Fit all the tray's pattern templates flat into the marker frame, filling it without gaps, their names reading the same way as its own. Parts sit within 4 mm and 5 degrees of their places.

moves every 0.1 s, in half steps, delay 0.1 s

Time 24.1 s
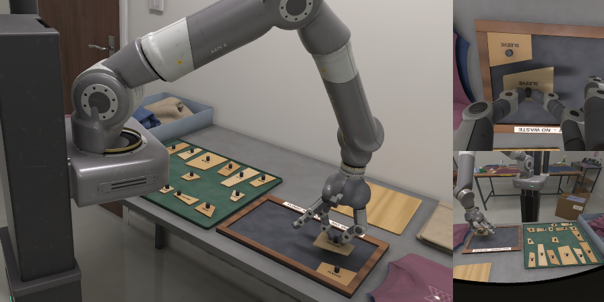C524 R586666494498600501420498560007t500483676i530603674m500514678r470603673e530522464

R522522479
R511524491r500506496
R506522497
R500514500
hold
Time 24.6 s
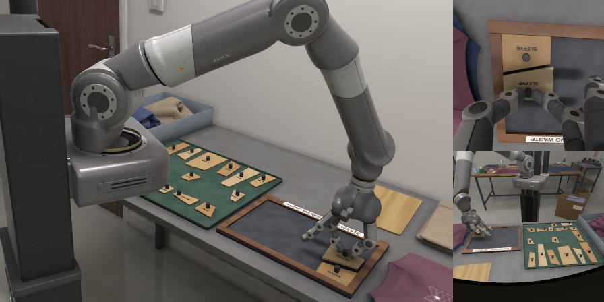C524 R590672491499600501420498560008t500483676i530603674m500514678r470603674e533527463

hold
hold
hold
R500508500
R499514501500502500500
R499514499
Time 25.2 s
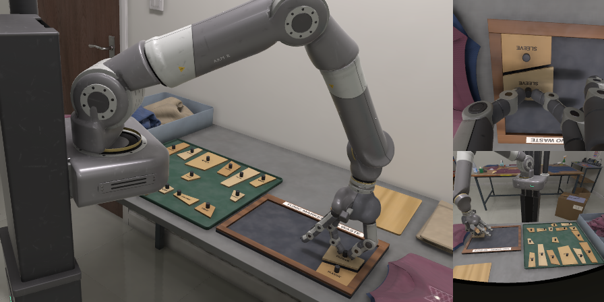C524 R589673491499600501420499560008t500483676i530603674m500514678r470603673e533528463

R500508497
R501502496
R503500494
hold
hold
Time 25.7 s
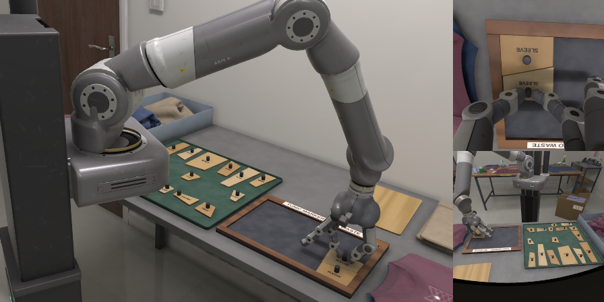C524 R590674490499600501421499561008t500483676i530603674m500514678r470603673e534529463

hold
Rt500503499i500503498m500495498r500503498
Rt500499500i500501500m500499500r500501500
Rt500498500m500501500
Rt500497500m500503500
Rt500496500i500501500m500504500r500501500
Rt500495500i500506496m500506500r500506496
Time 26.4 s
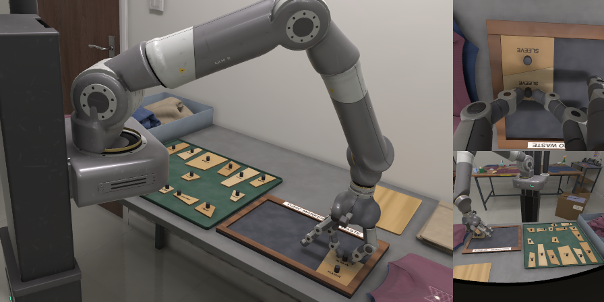C524 R590674490499600501421499561013t500480676i530603673m500517678r470603673e534529463

Rt500494500i500512492r500512492
Rt500495500i500516488r500515489
Rt500496500i500514490m500501500
Ri500507495r500506495
R500494500i500505496r500505495
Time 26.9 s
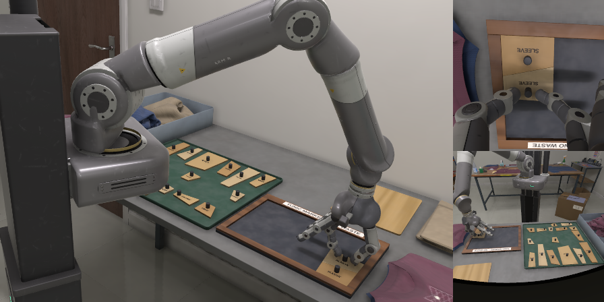C524 R590674490499600501421499561025t500474676i530618663m500522678r470618663e534529463

R500482500i500505495r500505496
R494474503t500502500i500505496r500508493
R486470506500498500500t500503500i500505496r500509492
R472474515499494501500r500505496
R454486526499488501500r500505496
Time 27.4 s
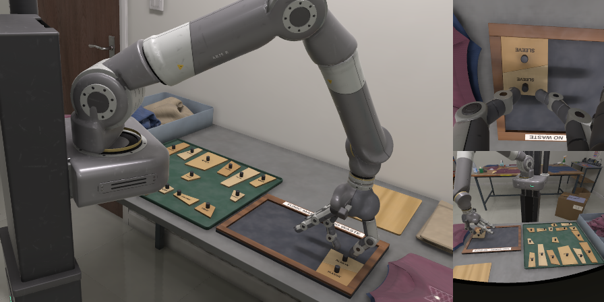C524 R588669491499600501420499560023t500475676i530622659m500522678r470622660e531525462

R434496540500486500500i500502498r500502498
R416498550500486500500
R405498556500484500500r500501499
R402500556500484500500r500503497
R403500555500486500500
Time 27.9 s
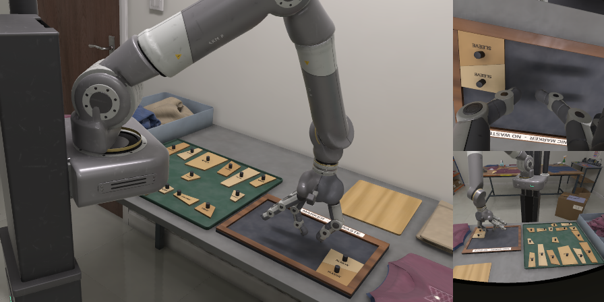C524 R566667504499600500412499548022t500476676i530625657m500522678r470622659e526516470

R403500555500486503500
R403500555500484503500
R405500556500484500500
R403500555500486500500
R402500556501486501500
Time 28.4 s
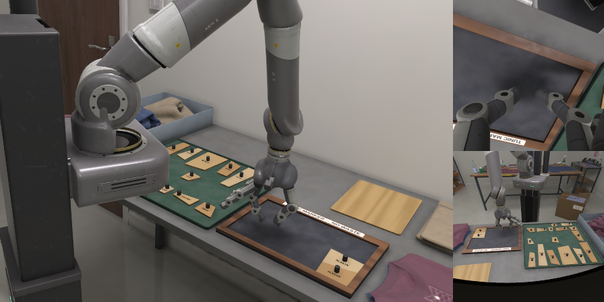C524 R537668521499600500406499534022t500476676i530625657m500522678r470623659e515507489

R403500555500486503500
R405500554499486501500
R403500555500484500500
R402500556501484501500
R405500556501486501500
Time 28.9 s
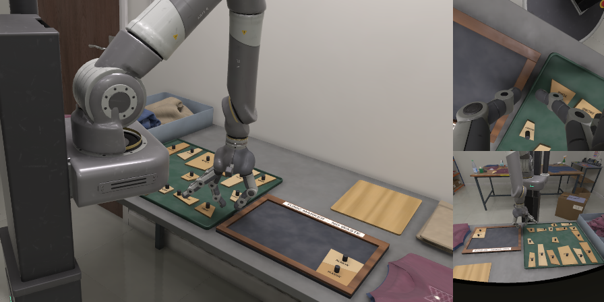C524 R509668536499600500402499520022t500476676i530625657m500522678r470623659e502504507

R405500556501486501500
R402500556499484501500
R403500555499484501500e434500557
R403500555501486501500e433500552
R403500555501486501500e438502544
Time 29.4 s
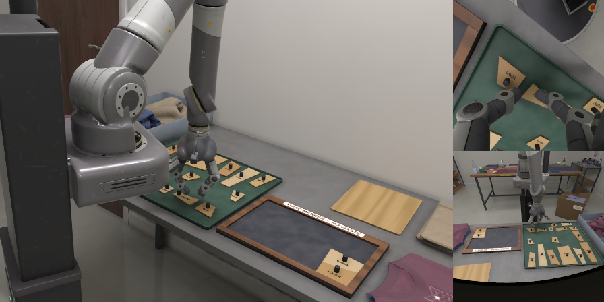C524 R483668551498600500400498506022t500476676i530625657m500522678r470623659e484504524

R403500555500484500500e442506539
R403500555500484500500e445508536
R405500556501486501500e448510533
R403500558501486501500e449512532
R403498555500484500500e450514530
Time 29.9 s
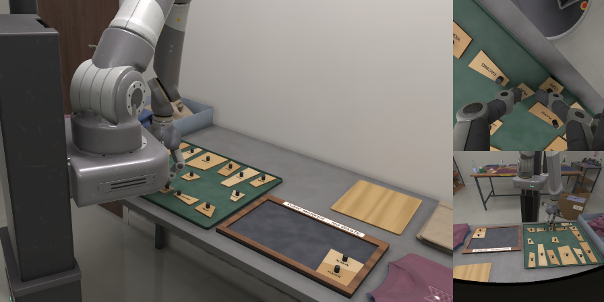C524 R456668567498600500400498492022t500476676i530625657m500522678r470623659e468506534

R403500555500484500500e452516529
R403500555501486501500e453520527
R403500555500486503500e456522527
R412502552500486503500e459526527
R424508544501484501500e464528527
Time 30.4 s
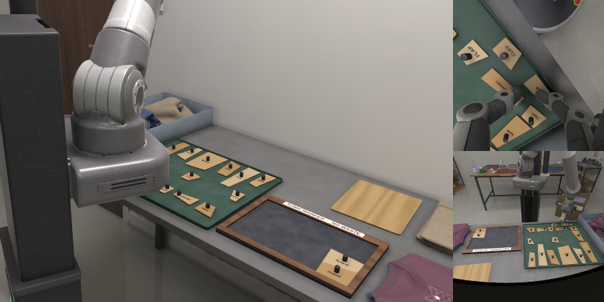C524 R431668581498600499402498479022t500476676i530625657m500522678r470623659e457510540

R442512534500486500500e473526524
R463514523500488500500e482522519
R481510512e493514510
R493504502501498501500
Rr500502498
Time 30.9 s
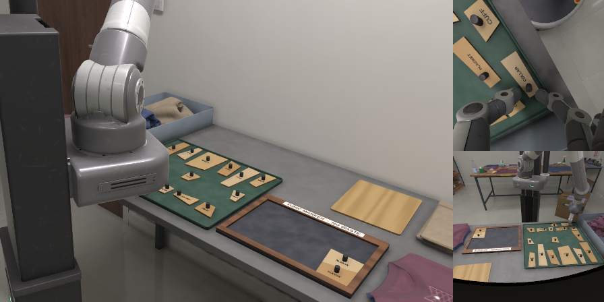C524 R420671587498600499405498470022t500476676i530625657m500522678r470623659e450517546

Rr500504496
Rr500504497
hold
R500506500t500501500m500496499r500501499
R499520499t500505499i500496503m500491497r500497503
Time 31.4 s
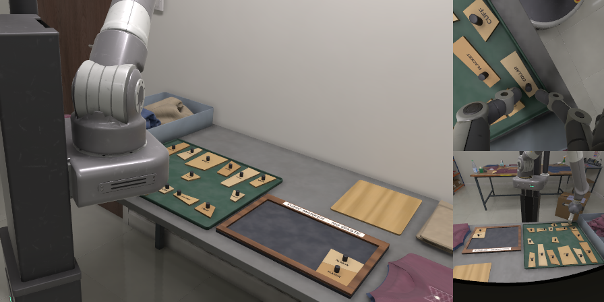C524 R420671587498600499405498470021t500476676i530625657m500521678r470625657e450517546

R497526500500500503500t500502500i500499500m500497499r500499501
R499522499t500505499i500497503m500493498r500497503
R501512499500500500500t500500501i500503498m500504502r500502498
Rr500505495
Rt500498501r500503497
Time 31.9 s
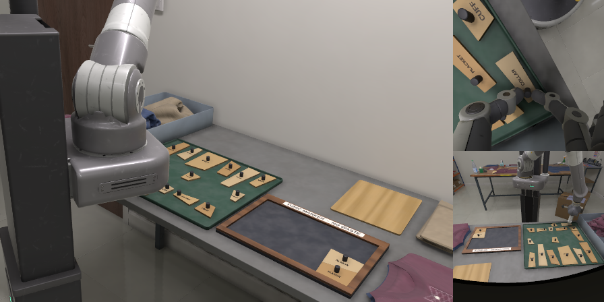C524 R419676587497600499405497469013t500480675i530624658m500516677r470623659e450521548

Rm500502500
R500502500t500498500r500499501
Rt500505500m500494500r500502498
Rm500495500
Rm500495500
Rt500500501m500499500
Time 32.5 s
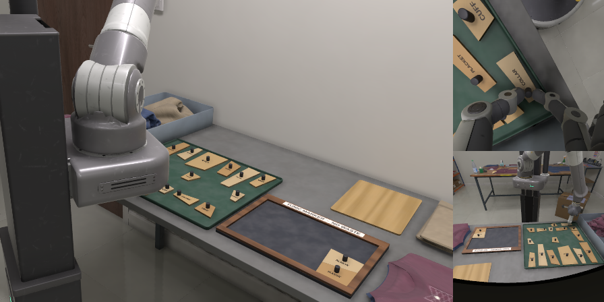C524 R419676587497600499405497469010t500482676i530625657m500516679r470622659e450520548

Rt500504498i500498501m500492497r500501499
Rt500508496i500495505m500485493r500497502
Rt500512495i500493506m500480491r500493505
Ri500492506m500482492r500492506
R500496500i500492506r500494504
R500488500i500492506r500498502
R501476499i500492505
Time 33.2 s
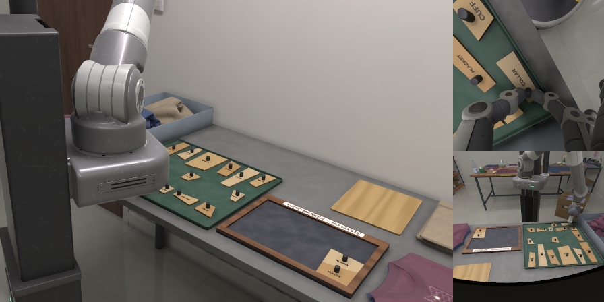C524 R419675587497600499405497469007t500483675i530614665m500514677r470607671e450520548

R506466497i500492505r500502499
R515464492t500509496i500492505m500485494
R530470485t500506498i500492505m500491497r500499501
R553476475t500504498i500492504m500492497
R574484464i500495502
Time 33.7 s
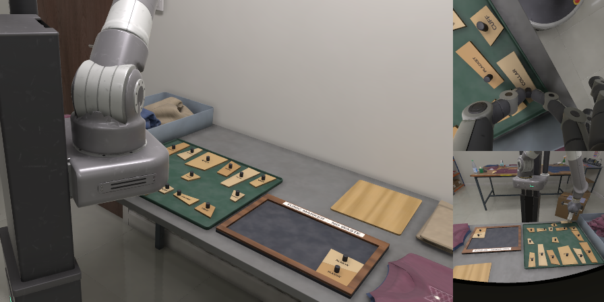C524 R423668585497600499405497469008t500483675i530603673m500514678r470608670e454514543

R587490455i500497501
R591496454i500497501m500492497
R593500452t500507498m500490496
R594500454t500508497m500488495
R594500454t500509497m500487495
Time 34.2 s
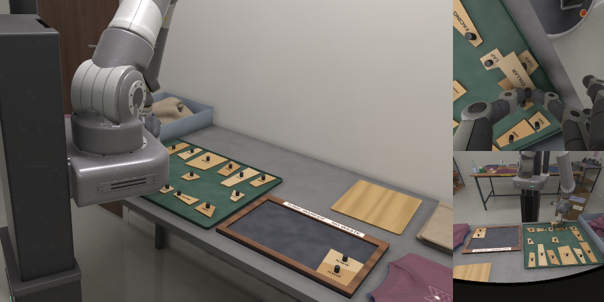C524 R446665574497600500405497469008t500483675i530596675m500514678r470608670e468507535

R593500452t500510496i500499501m500485494
R593500452t500511496m500483493
R593500452m500482492
R593500455t500512495
R593500455
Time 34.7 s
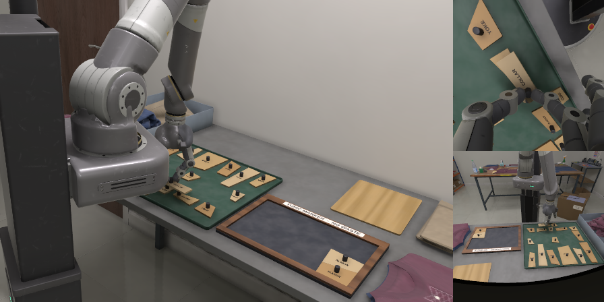C524 R472665561497600499405496469007t500483675i530595676m500514678r470608670e484505525

R591500454
R593500452
R594500454
R594498454
R593498452
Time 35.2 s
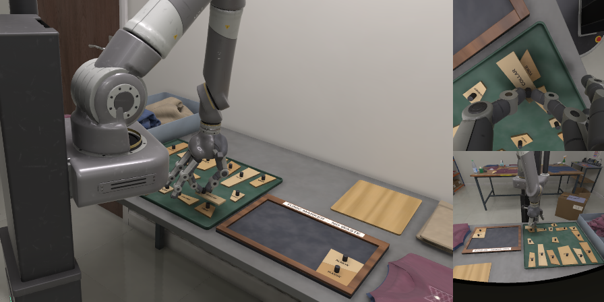C524 R501665547496600499405496469007t500483675i530595676m500514678r470608670e503505508

R591500454
R593500455e538508450
R594500454e533510449
R594500454e534512445
R591500454e534516445
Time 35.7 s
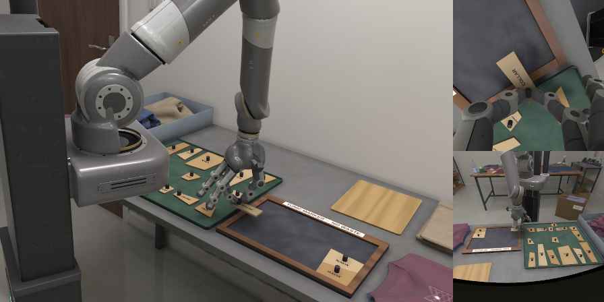C524 R527665534496600499405496469007t500483675i530595676m500514678r470608670e515508492

R591500454e533516446
R591500454e532518448
R594500454e529522448
R594500454500502497500
R591500454
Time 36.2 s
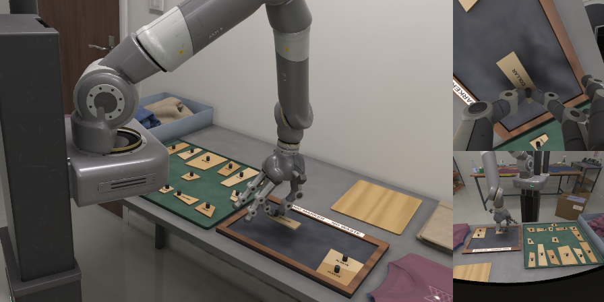C524 R550665523496600499405496469007t500483675i530595676m500514678r470608670e522513479

R591500454t500509496i500499500m500485494
R593500455t500511496m500483493
R594500454
R586502457
R572504463
